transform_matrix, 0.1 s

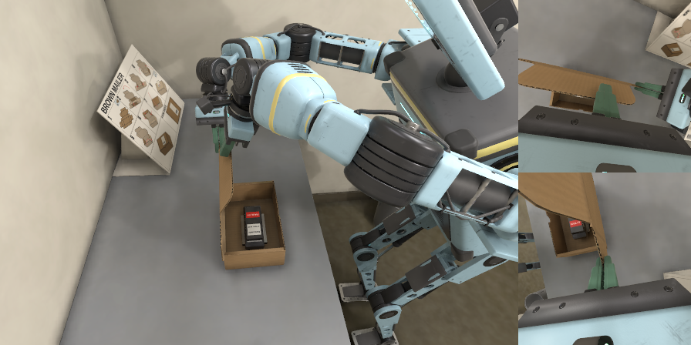R 608 -157 185, 1 42 -91, 100 0 1, 2. L 588 -33 285, 35 -8 -93, 1 -100 9, 0. Base. Camera 564 544 801, -7 -69 -72, -100 10 0
right matrix: -0.006 1.000 0.013 0.608 0.910 0.000 0.415 -0.157 0.415 0.015 -0.910 0.185; gripper: 0.002
left matrix: 0.935 0.011 0.354 0.588 0.041 -0.996 -0.077 -0.033 0.352 0.086 -0.932 0.285; gripper: 0.000
base: 0.000 0.000 0.000

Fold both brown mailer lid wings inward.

right matrix: 0.008 1.000 0.004 0.609 0.910 -0.009 0.415 -0.157 0.415 0.000 -0.910 0.185; gripper: 0.000
left matrix: 0.913 0.010 0.408 0.571 0.043 -0.996 -0.073 -0.034 0.406 0.084 -0.910 0.264
